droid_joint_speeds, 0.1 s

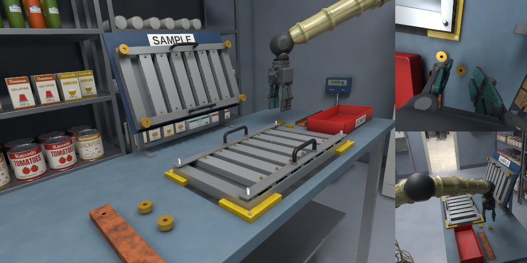R joints 131 53 29 91 -65 -65 -41, 772 -507 86, 2 0 -100, 87 -49 2, 46. Torso joints 608. Base. Camera 577 499 295, 48 -83 -29, -87 -48 -8

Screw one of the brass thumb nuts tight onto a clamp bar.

[0.02, 0.04, -0.03, -0.04, 0.01, -0.02, -0.08, 0.59, 0.000, 0.000, 0.000, 0.00]
